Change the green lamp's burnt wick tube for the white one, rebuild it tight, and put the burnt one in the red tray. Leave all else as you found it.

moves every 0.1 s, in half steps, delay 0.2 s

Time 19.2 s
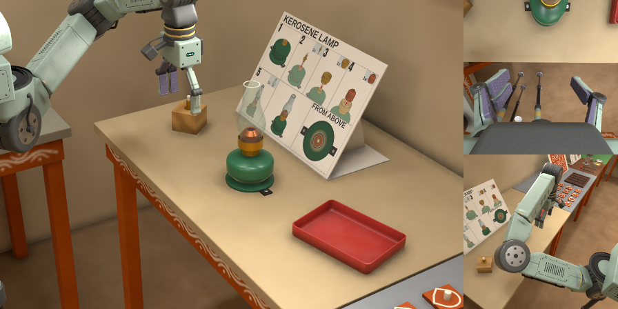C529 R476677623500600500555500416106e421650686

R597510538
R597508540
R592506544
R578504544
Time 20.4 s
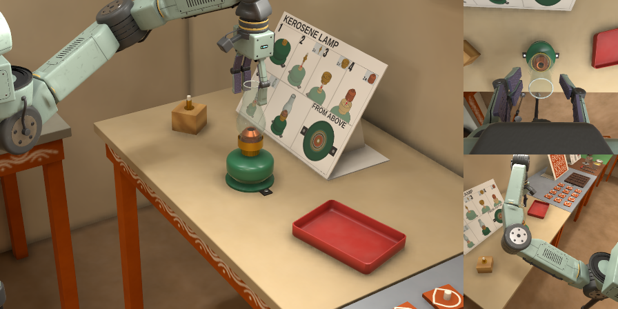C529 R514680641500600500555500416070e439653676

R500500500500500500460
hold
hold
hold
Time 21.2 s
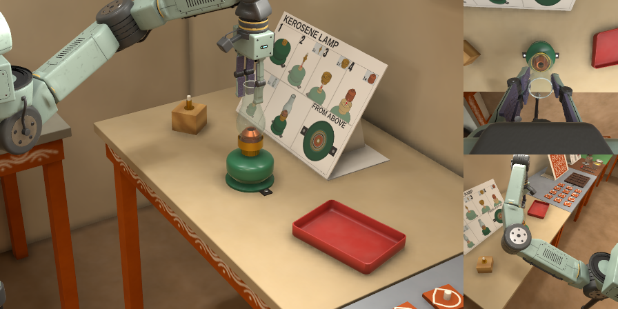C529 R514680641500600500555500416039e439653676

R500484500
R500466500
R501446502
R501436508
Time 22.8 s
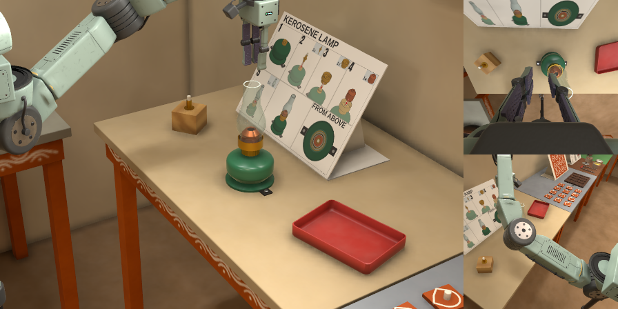C529 R517668659500600500554500416030e437647674

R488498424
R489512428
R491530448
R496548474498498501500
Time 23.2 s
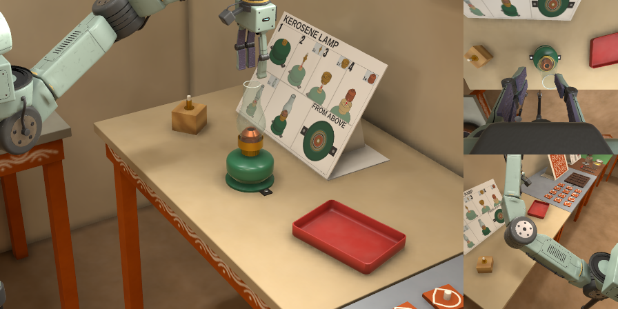C529 R515667646500600500554500416057e438646673

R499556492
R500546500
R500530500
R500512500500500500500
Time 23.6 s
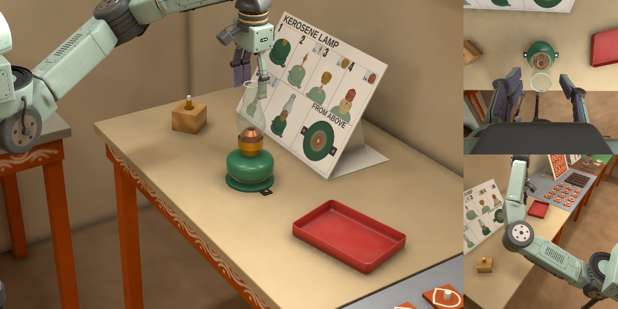C529 R514677641500600500555500416070e438650675

R500504500
hold
hold
R500500500500500500460
R500500500500500500460
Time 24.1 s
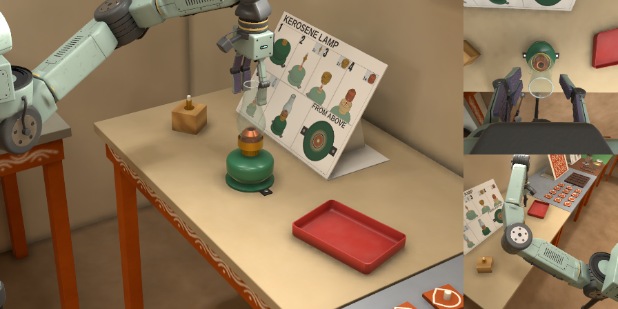C529 R514680641500600500555500416070e438652676

R500500500500500500461
hold
hold
hold
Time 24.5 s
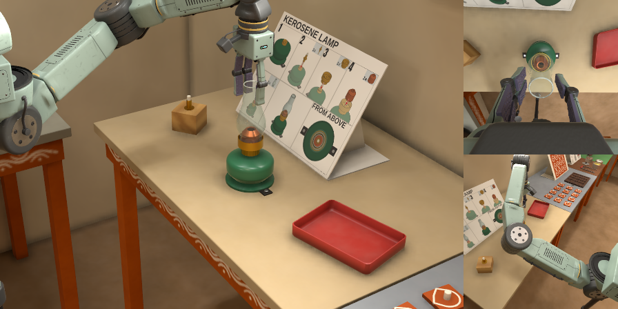C529 R514680641500600500555500416054e438652676

hold
hold
hold
hold
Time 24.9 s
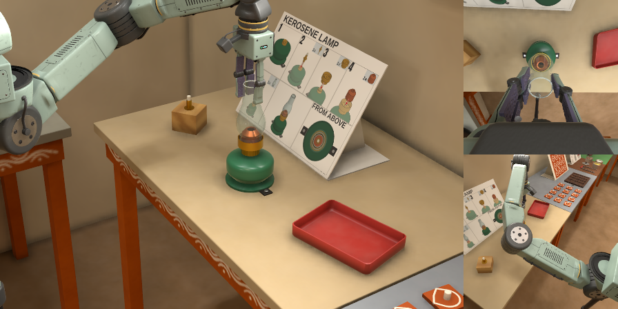C529 R514680641500600500555500416039e438652676

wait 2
R500484500
R500466500
R501446502
R503438510
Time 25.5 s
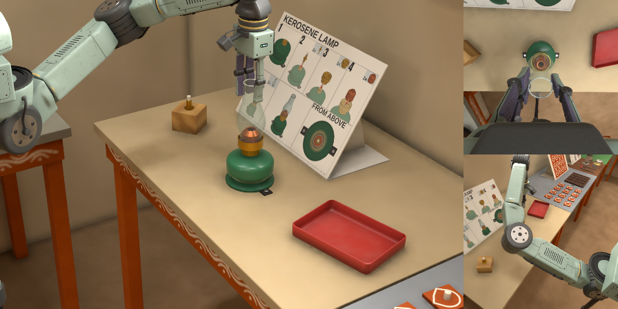C529 R514679641500600500555500416039e438651676

R506450530
R508474556
R512496582500502500500
R515510598
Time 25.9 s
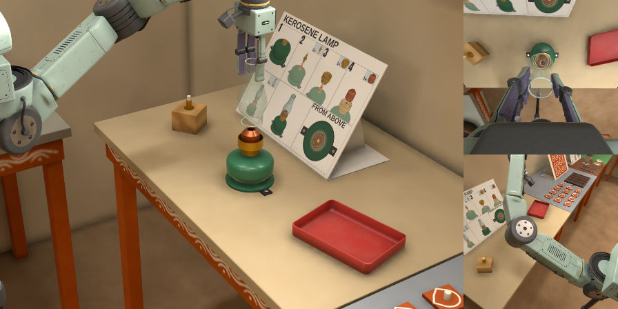C529 R515667644500600500555500416039e438646672

R516528600
R516546594502502499500
R512572574
R508592550
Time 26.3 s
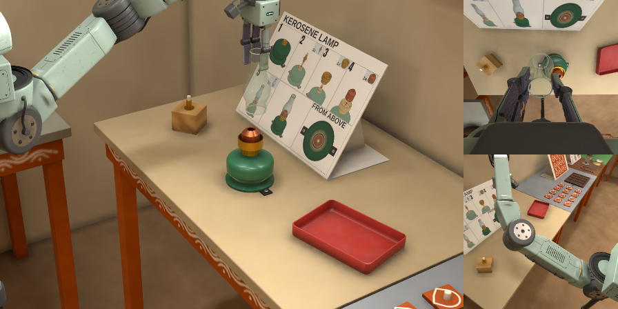C529 R518670665500600499554500416039e437648674

R504604524502502499500
R502604508e481542532
R500590500e480524523
R498568501e484516516
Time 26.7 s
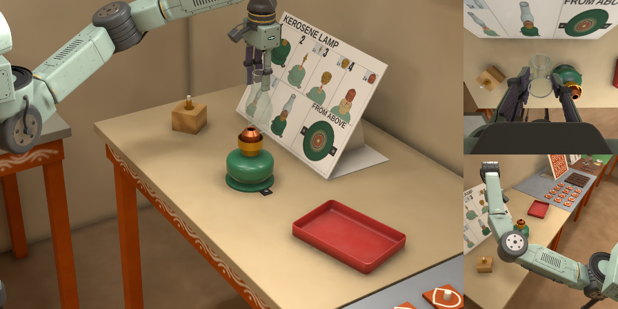C529 R519690674500600500552501415039e435657681

R499544498e490512509
R500526500e494510506
R500508500
hold
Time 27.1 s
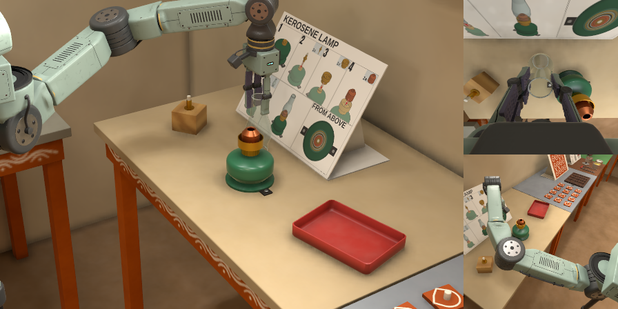C529 R519704674500600500552500415039e432662685

hold
R500500500500500500517
hold
hold
hold
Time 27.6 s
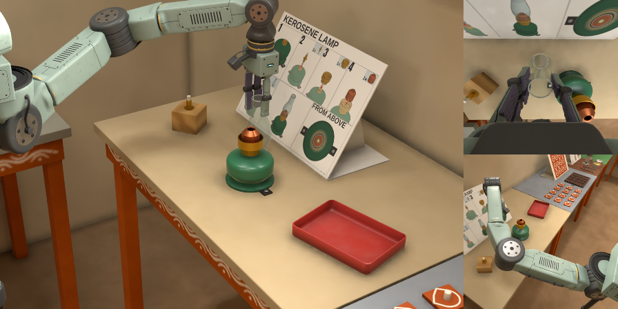C529 R519704674500600500552500415040e432662685

hold
hold
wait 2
R500486500500502500519
R499470498500504500500
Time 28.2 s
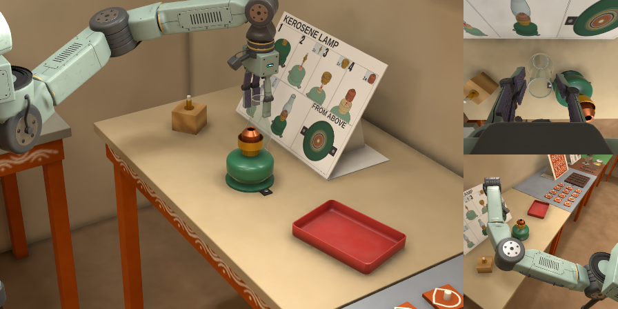C529 R519704674500600500552500415056e432662685

R500448494500512500500
R498440486500522500500
R495454464500530500500
R491474440500536500500
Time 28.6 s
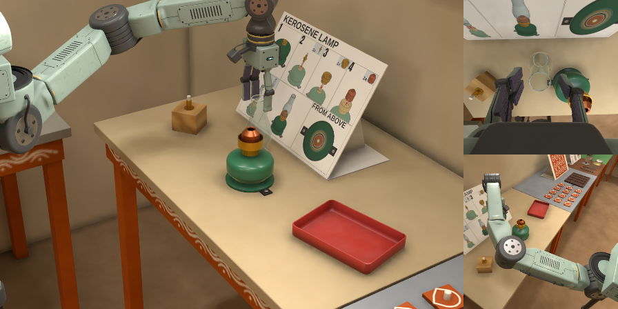C529 R519698674500600500549500413071e432659684

R487490416500542500500
R485498402500546500500
R484506400500546500500
R487514408498544501500
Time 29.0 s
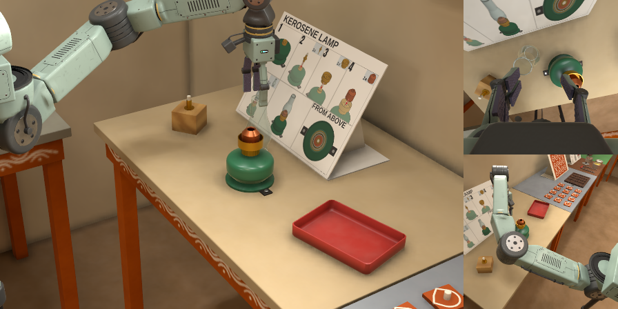C529 R517691662500600500525500403075e433656682

R490538430499544503500
R493562458499540503500
R498570482498530501500
R498562494498520501500
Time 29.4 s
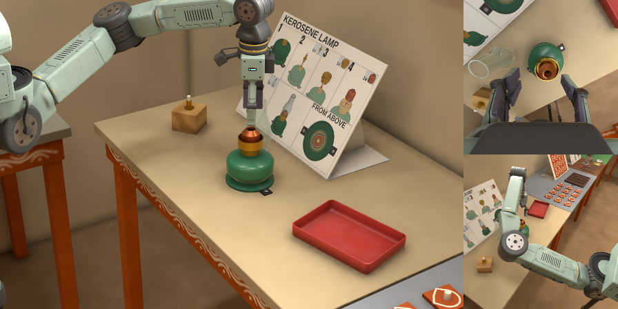C529 R514695643500600501492501400075e436658681

R500542500500510500500
R500526500
R500512500
hold
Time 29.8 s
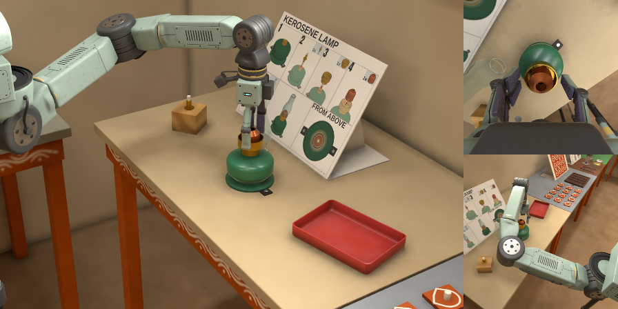C529 R514707641500600500475500403075e436665683

hold
hold
R500500500500500500472
hold
hold
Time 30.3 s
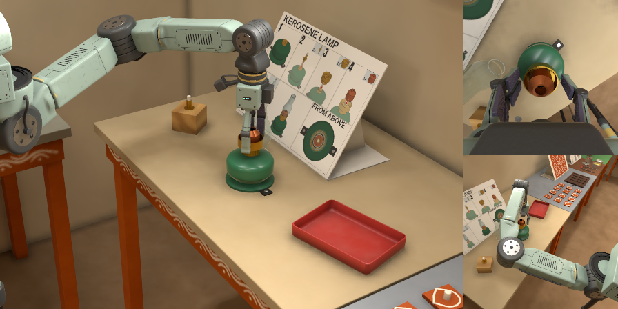C529 R514709641500600500475500403075e436666683

hold
hold
hold
hold
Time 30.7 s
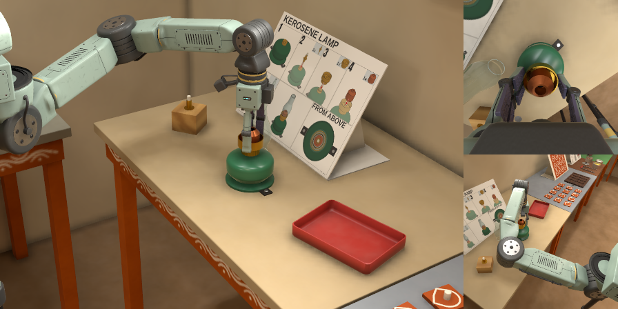C529 R514709641500600500475500403059e436666683

hold
hold
hold
R501500502500476500500
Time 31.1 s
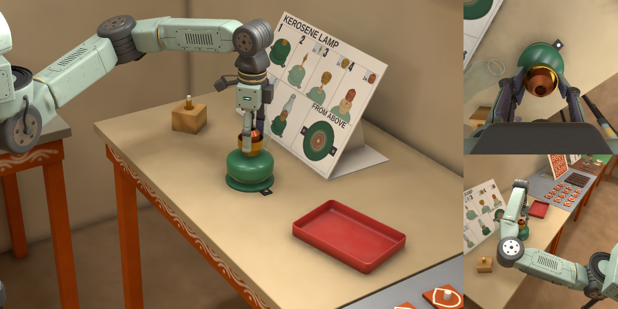C529 R514709641500600500475500403058e436666683

R501500502500450500500
R501500502500420500500
R500500500500398500500
R500500500500388500500
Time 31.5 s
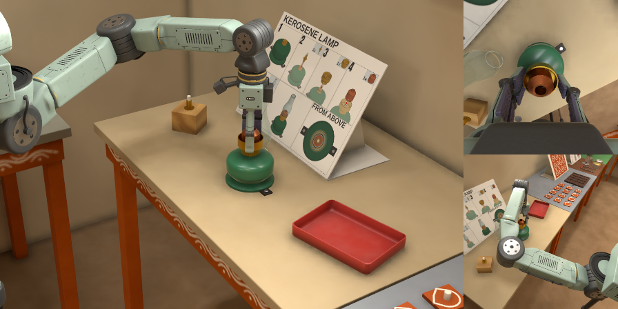C529 R514709641500600500492500400058e436665683

R501500502500386500500
R501500502500386500500
R501500502500386500500
R500500500500388500500
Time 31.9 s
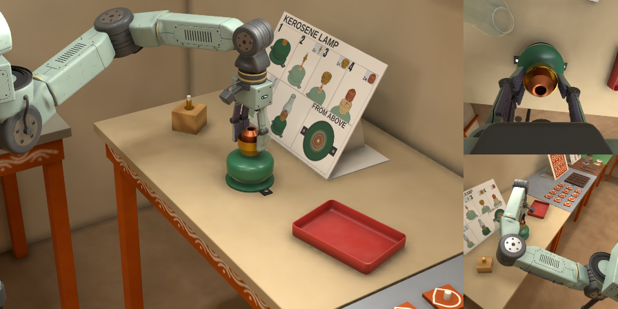C529 R514709641500600500573500431058e435662682

R500500500500384500500
R500500500500384500500
R500500500500384500500
R500500500500384500500e499494498
